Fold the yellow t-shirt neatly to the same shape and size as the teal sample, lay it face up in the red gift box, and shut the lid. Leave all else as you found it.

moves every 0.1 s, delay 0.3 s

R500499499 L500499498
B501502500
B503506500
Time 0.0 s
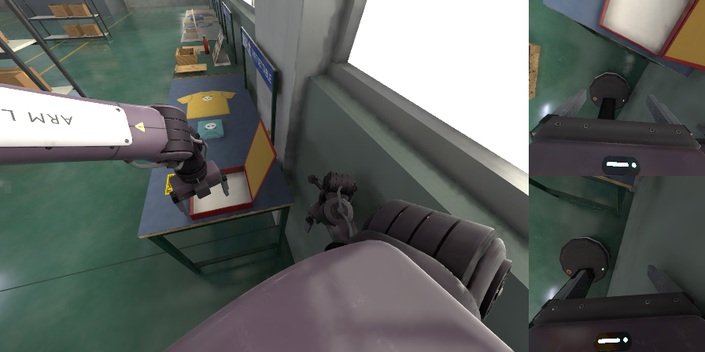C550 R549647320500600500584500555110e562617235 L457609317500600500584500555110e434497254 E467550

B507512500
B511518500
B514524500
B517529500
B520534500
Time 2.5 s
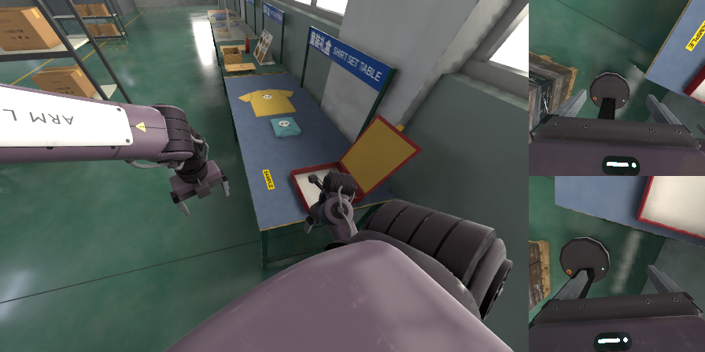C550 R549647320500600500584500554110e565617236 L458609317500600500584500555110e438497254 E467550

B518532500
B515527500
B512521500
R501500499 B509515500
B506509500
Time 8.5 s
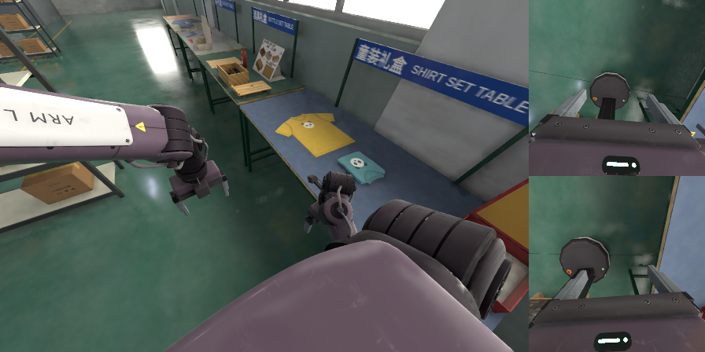C550 R549647320500600500584500555110e561617236 L457609318500600500584500555110e434497254 E467550

B549525450
B551526448
B552527447
B553528445
B554528444
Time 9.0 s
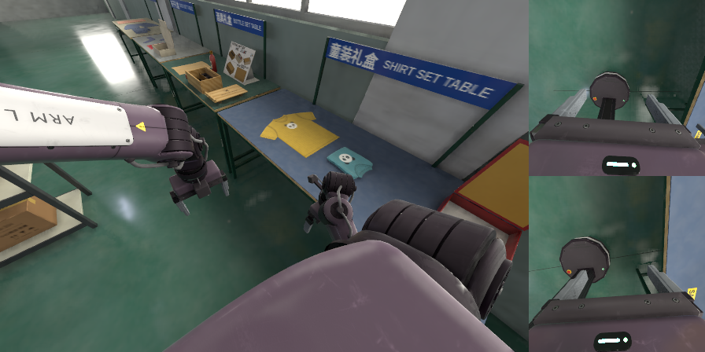C550 R549647320500600500584500555110e562617236 L457609318500600500584500555110e434497254 E467550

B556529442
B557529441
B559529440
B559530439
B560531438
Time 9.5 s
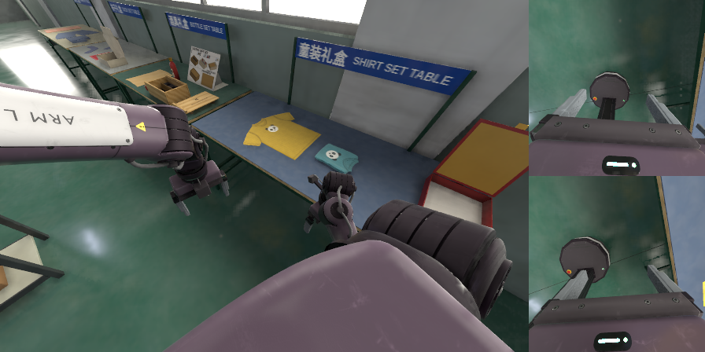C550 R549647320500600500584500555110e562617236 L457609318500600500584500555110e434497254 E467550

B560530439
B560530438
B561531437
B561531438
B561531438
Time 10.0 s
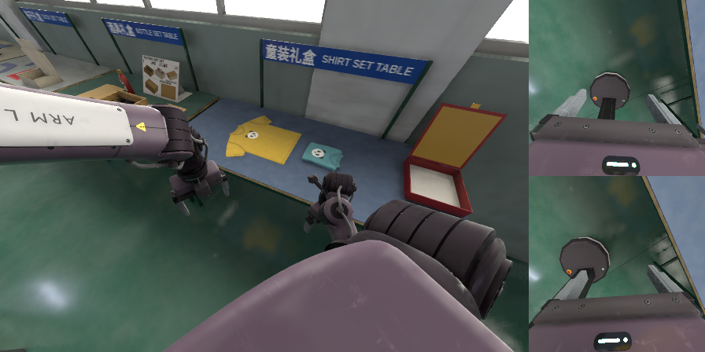C550 R549647320500600500584500555110e562617236 L458609318500600500584500555110e434497254 E467550

B560530438
B559530439
B559530440
B558530440
B557529441
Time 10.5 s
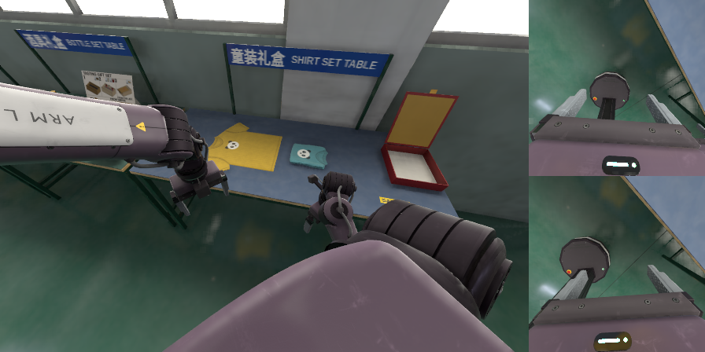C550 R549647320500600500584500555110e565617236 L458610318500600500584500555110e437497251 E467550

B556529442
B555528443
B553527445
B552527447
B550526448
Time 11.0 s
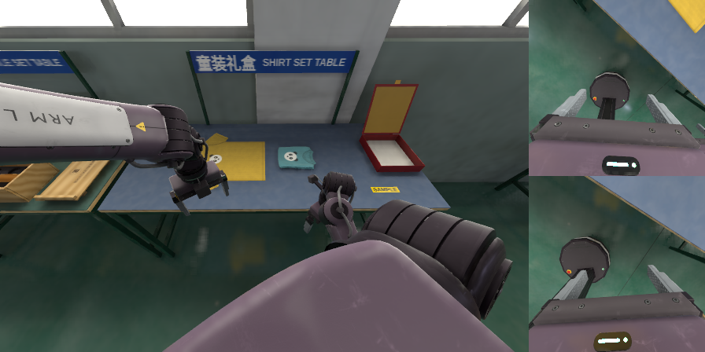C550 R549647320500600500584500555110e562617236 L458609318500600500584500555110e435497254 E467550

B549525450
B547525452
B545524453
B542522456
B540521459
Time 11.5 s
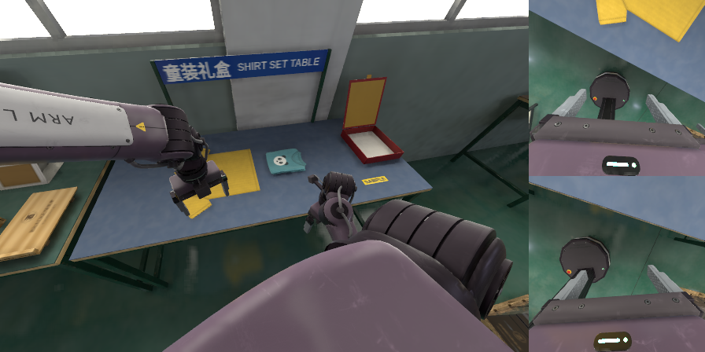C550 R549647320500600500584500555110e562617236 L458609317500600500584500555110e434497254 E467550

B538520461
B535519463
B533518465
B530517468
B527515472
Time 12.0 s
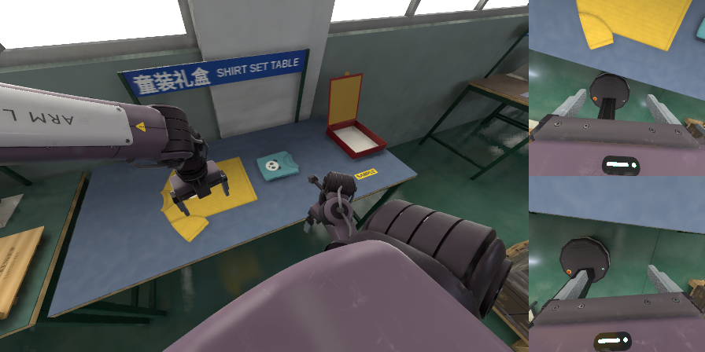C550 R549647320500600500584500555110e562617235 L458609317500600500584500555110e434497254 E467550

B525513475
B522512477
B519511480
B516509483
B513507486
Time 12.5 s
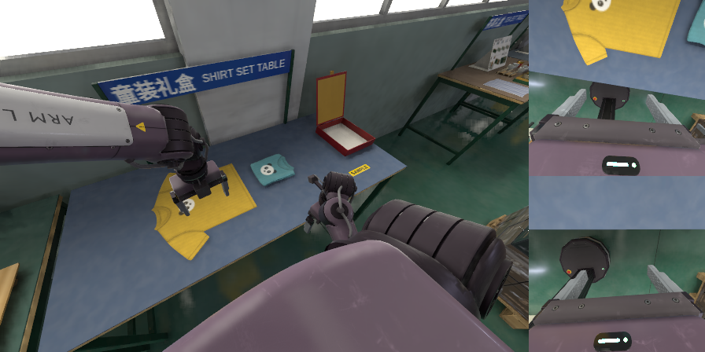C550 R549647320500600500584500555110e563617235 L458609317500600500584500555110e435497252 E467550

B510506489
B507504492
B504502496
hold
hold
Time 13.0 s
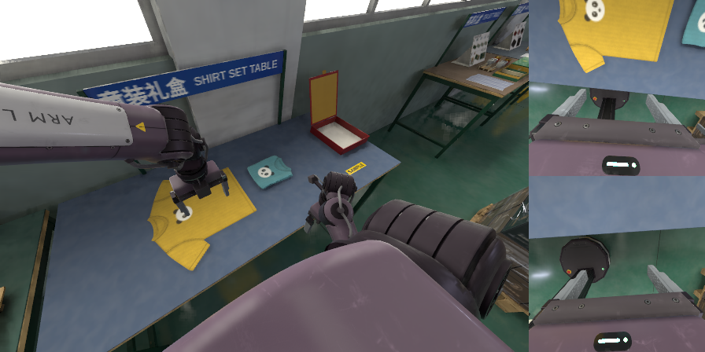C550 R549647320500600500584500555110e562617235 L458609317500600500584500555110e435497253 E467550

hold
E512502
E538506
E571510
E596514
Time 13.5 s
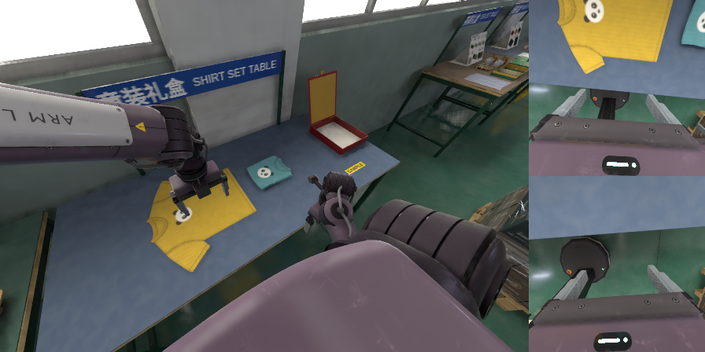C550 R550647319500600500584500554110e562617235 L458609318500600500584500554110e434497255 E467550

E604515
E592513
E563509
hold
hold
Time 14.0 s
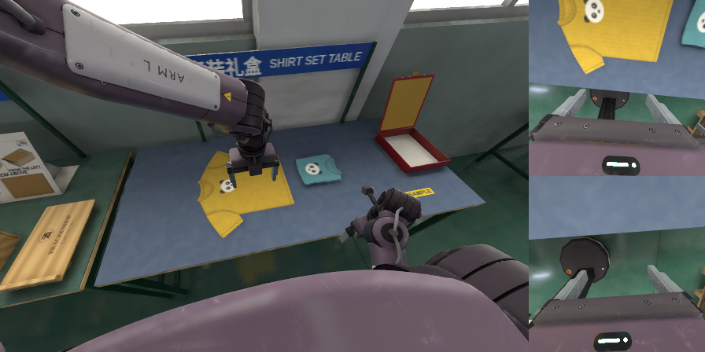C554 R584645289500600500599500511110e558615208 L502608328500600500599500511110e452496281 E493553

hold
hold
hold
hold
hold
hold
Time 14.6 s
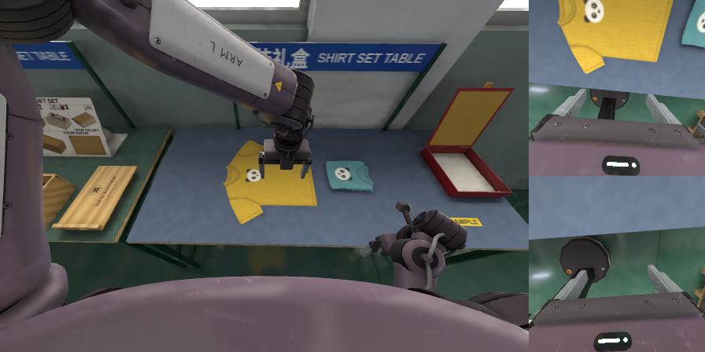C555 R590645279500600500600500499110e555615201 L513608327500600500600500500110e458496287 E500554

L499500499500498500500
L499500500500495499500
L500500501500492498500
L500500502500489498500
L499501503500486498500
L499501503500483498500
L500502503500480498500
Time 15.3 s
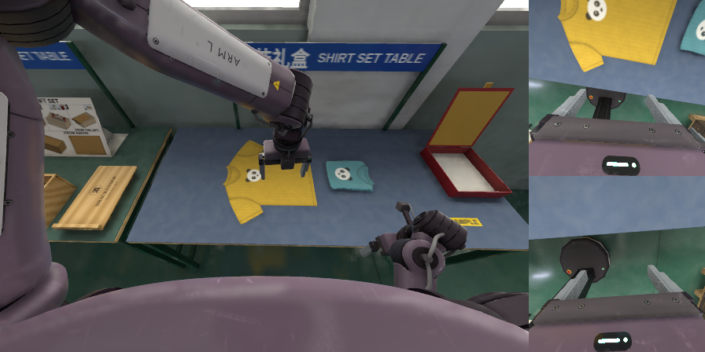C555 R590645279500600500600500499110e555615201 L513608328501600500600499509110e457496288 E500554

L500502505500477497500e494506507
L499503505499475496500e492507507
L498503506499472496500
L497503507499470497500
L496504508498468497500
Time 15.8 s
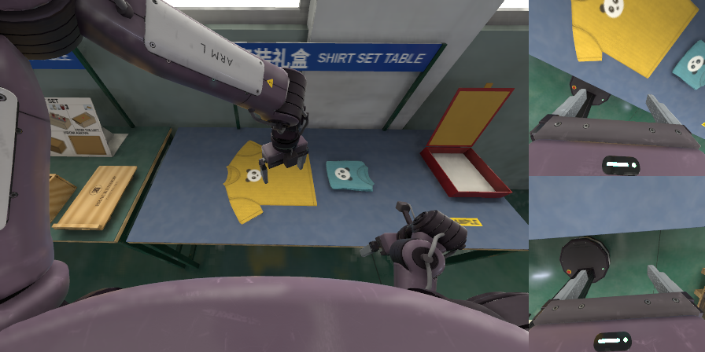C555 R590645279500600500600500499110e555615201 L514609330506600501589494545110e454499291 E500554

L496505509497466496500
L494506509497463496500e487512510
L492507509496461496500e487512509
L491507510496460496500e486515509
L489508510496459497500e485517509
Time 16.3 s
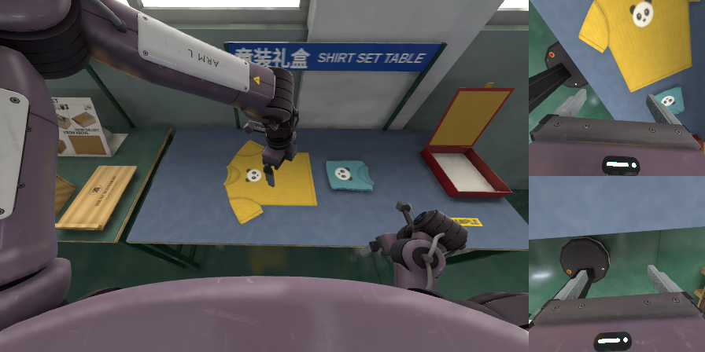C555 R590645279500600500600500499110e555615201 L512612335512599502546493588110e447505297 E500554

L487509510495458497500e485517509
L486510510494457497500e483517508
L484512510494456497500e485519508
L482513509494455497500e484519507
L480513509494455498500e484519506
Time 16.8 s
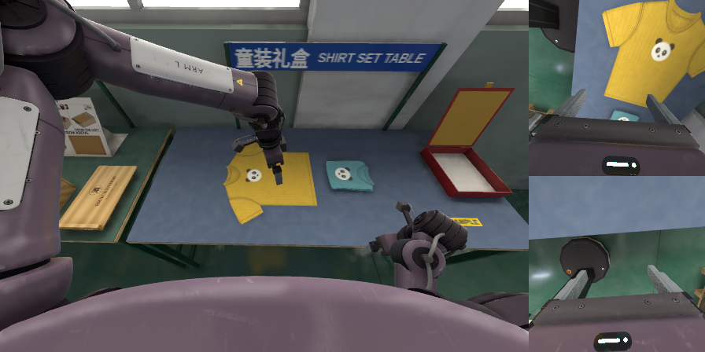C555 R591645279500600500600500499110e555615201 L507617341516599504470501595110e439513301 E500554

L478514508494455498500e485520505
L477515507493456499500e485518503
L476516505493456499500
L475515504494457500500
L474516503494458500500
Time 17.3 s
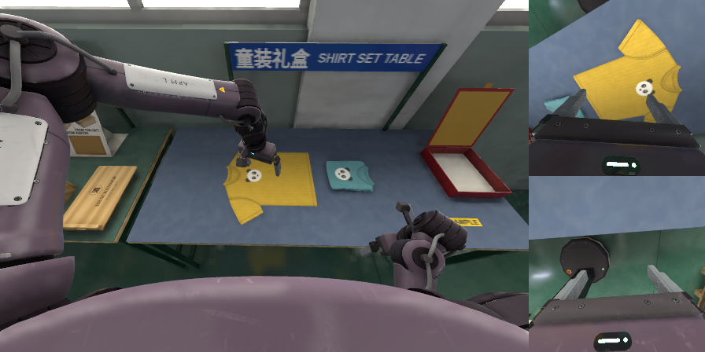C555 R591645279500600500600500499110e555615201 L496626347516599505406513531110e428525305 E500554

L474516502495460500500
L475516501495462501500
L475515499495463501500
L475515498496465502500e489512498
L475514497496467502500
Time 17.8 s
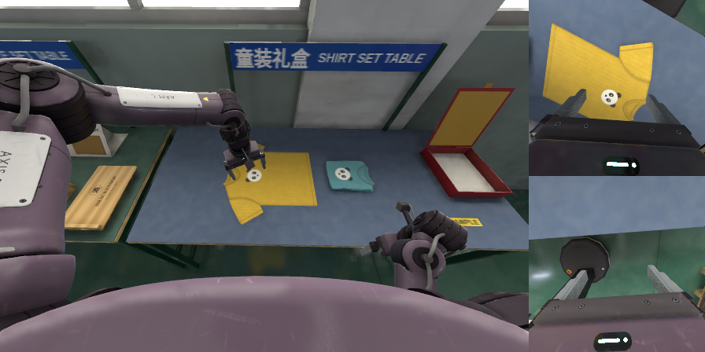C555 R591645279500600500600500499110e555615201 L483634349512599505409513460110e421533305 E500554

L477514497496469502500
L478512497497472502500
L480511496498475502500
L482510495498478502500
L484509495498481502500
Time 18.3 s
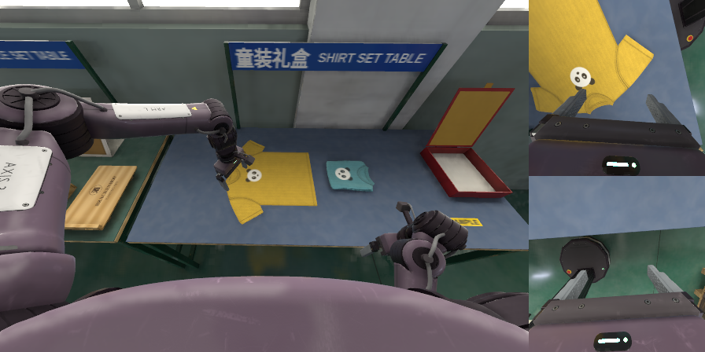C555 R591645279500600500600500499110e555615201 L470642349506600503451505413110e414541304 E500554

L486507496499483502500
L489506496499486502500
L491504497499490501500
L493502497499493501500
L496501498500496501500
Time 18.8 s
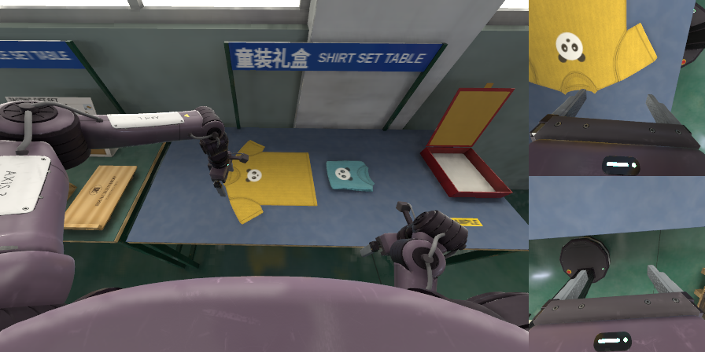C555 R591645279500600500600500499110e555615201 L461648347501600501490501401110e410547302 E500554

hold
hold
L500499499500500500500
hold
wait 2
L500499498
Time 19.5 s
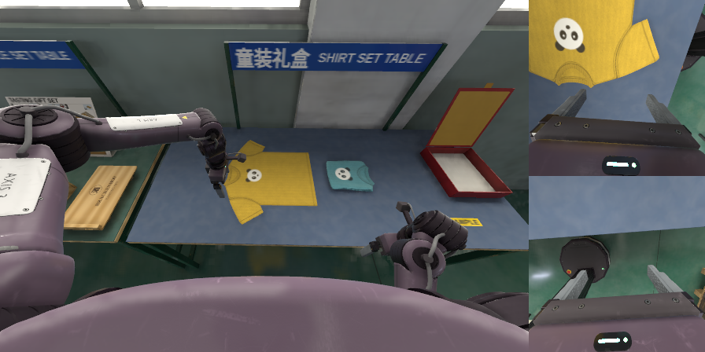C555 R591645279500600500600500499110e555615201 L459649347500600500497500400110e409547302 E500554

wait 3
R498500501500498500460
R497500504500496500460
R495501508500494500460
R492501512500492500500
R490502516500489500500
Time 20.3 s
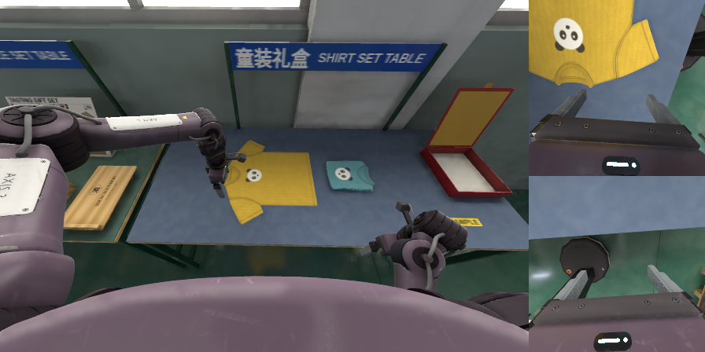C555 R590645279500600500600500501110e555615201 L459648346500600500497500400110e409547302 E500554

R488502519501486500460
R487502521501484500469
R487502522500484500500
R487503522500484500500
R486503522500484500500
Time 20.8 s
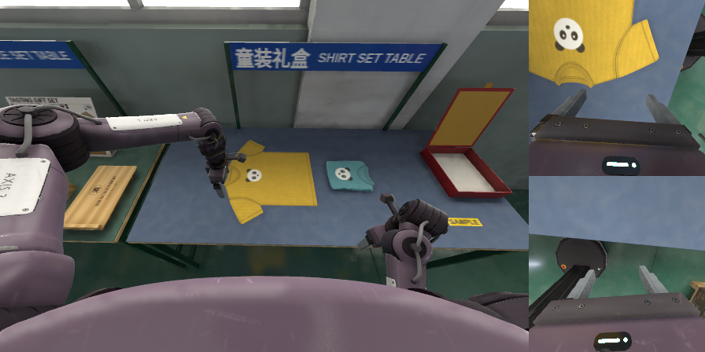C555 R585646288500600500598500522070e559618208 L459648346500600500497500400110e409547302 E500554

R486502522500484501500
R487502522501484501500
R486502523501484500500
R486502522501484500500
R487502522500484500500
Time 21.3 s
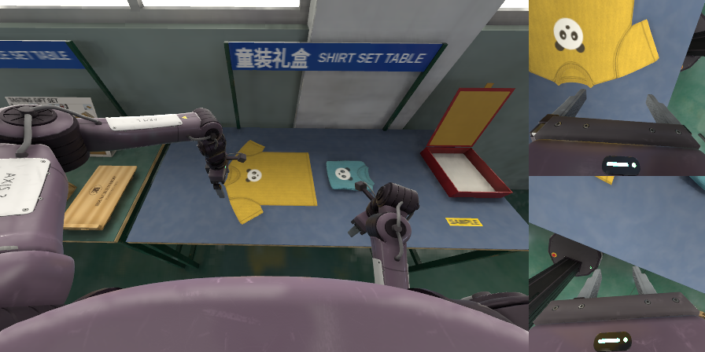C555 R578648301500600499586500551056e561621218 L459648346500600500497500400110e409547302 E500554

R486503522500484500500
R486503523501484500500
R486502523501484500500
R486502522500484500500
R487502522500484500500
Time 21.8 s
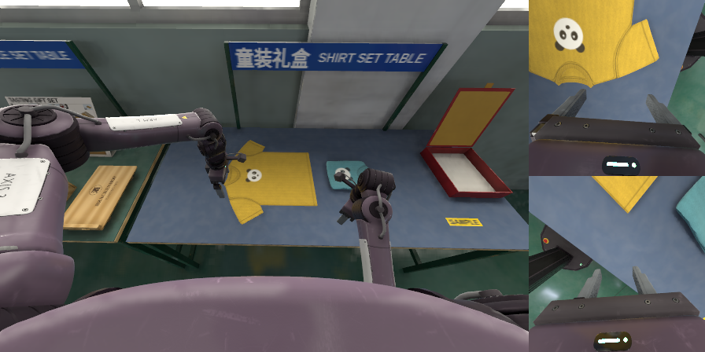C555 R571649312500600499569500573056e561622227 L459648346500600500497500400110e409547301 E500554

R487502522501484501500
R486502522501484501500
R486502522501484500500
R487502522501484500500
R487502522500485500500
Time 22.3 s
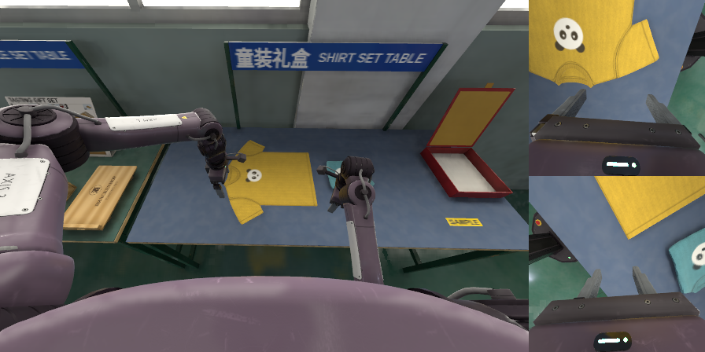C555 R564651325500600500543500590056e558622239 L459648346500600500497500400110e409547301 E500554

R488502520500486500500
R490502517501488500500
R492501513501490500500
R494500509500493500500
R496500505500495500500
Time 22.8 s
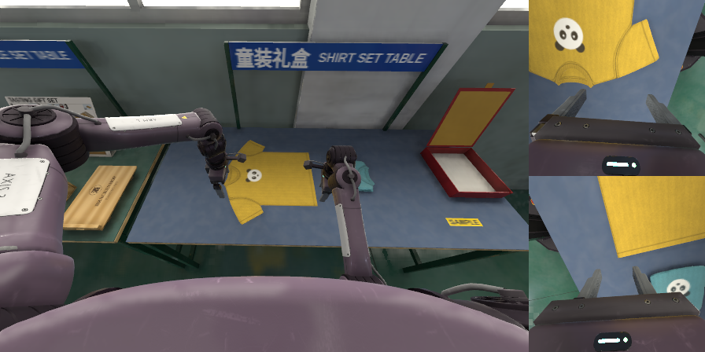C555 R557653338500600499515500599056e556621250 L459648346500600500497500400110e409547301 E500554

R499500502
hold
hold
hold
hold
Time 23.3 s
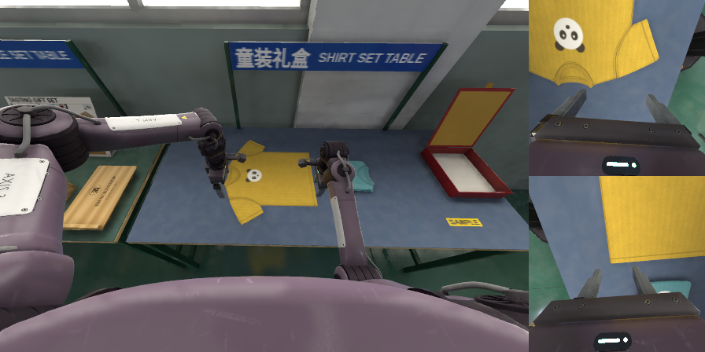C555 R554653343500600500503500600056e555619254 L459648346500600500497500400110e409547301 E500554

hold
R500499498
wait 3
B502500500
B508499499
B517498499
B526498498
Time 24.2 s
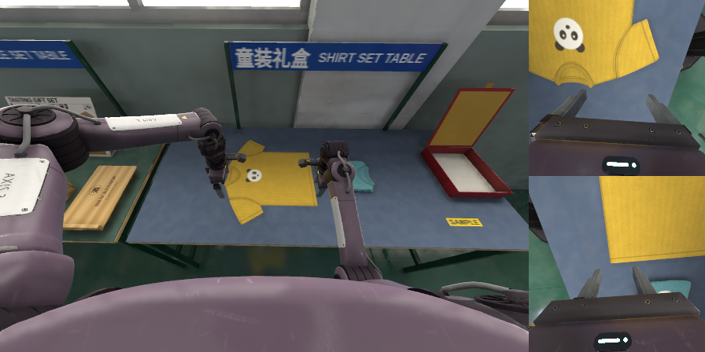C555 R554653343500600500503500600056e554620254 L459648346500600500497500400110e409547301 E500554

L501501502 B533497498
B538496497
B542495497
B544495497
B544496498
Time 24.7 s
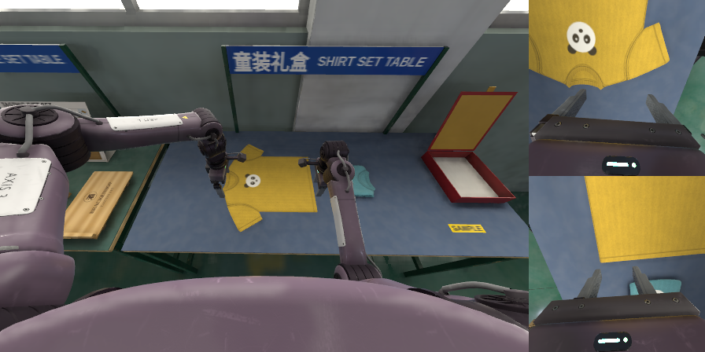C555 R554653344500600500503500600056e555619258 L459649347500600500497500400110e410547304 E500554

B541496498
B537496498
B532497498
B525498498
B517498498
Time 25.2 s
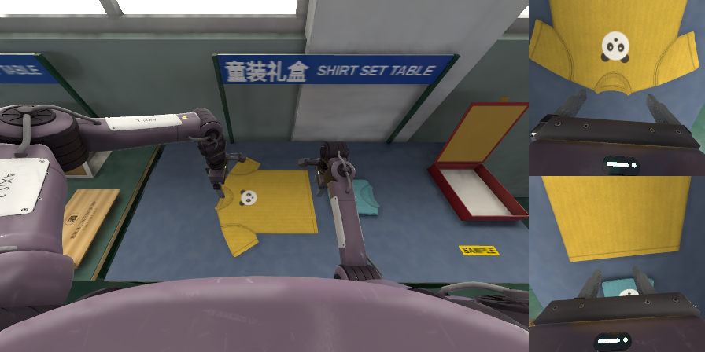C555 R554653343500600500503500600056e554620254 L459648346500600500497500400110e409547301 E500554

B508499499
hold
hold
hold
hold
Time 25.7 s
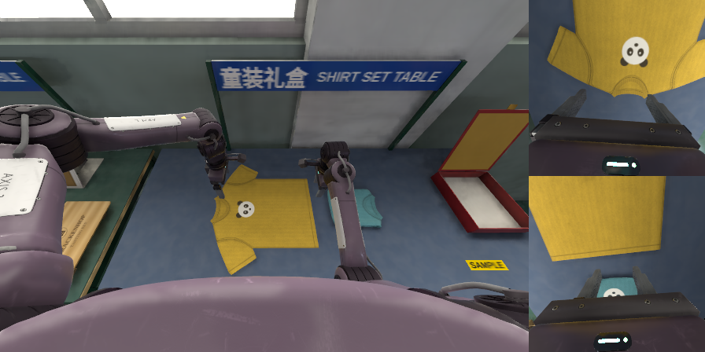C555 R554653342500600500503500600056e554620252 L459648345500600500497500400110e408547299 E500554

hold
hold
hold
hold
hold
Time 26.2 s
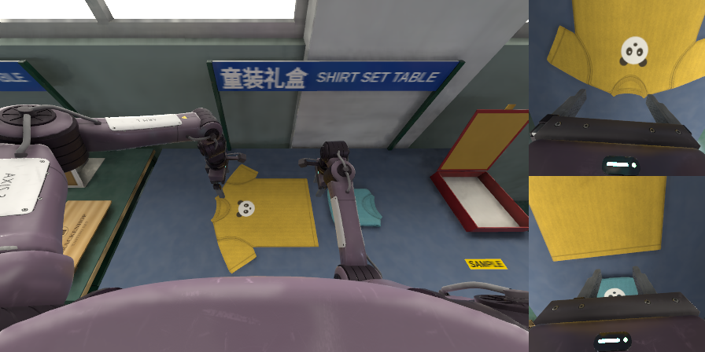C555 R554653343500600500503500600056e554619254 L459648346500600500497500400110e409547301 E500554

R500502500 L499503500500500500460
R499506503 L498507502500500500460
R498511506 L497513504500500500460
R497514508 L497518507
R496517509500499500500 L496521507500499500460
